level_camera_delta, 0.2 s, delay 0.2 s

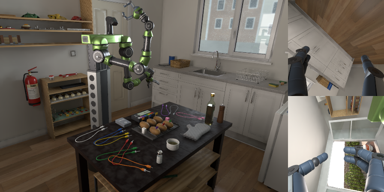R -165 -151 1603, -98 -19 8, -19 98 4, 34, tips 0 -26 130, 12 25 131, -12 25 131. L 142 678 2449, 51 76 41, -86 44 25, 126, tips 0 75 145, 12 -74 147, -12 -74 147. Base. Camera 1549, 1 32 95, 100 -2 0

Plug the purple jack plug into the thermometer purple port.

R500500499500500500500t500500500i500499499m500499499 L500499499 B529470625
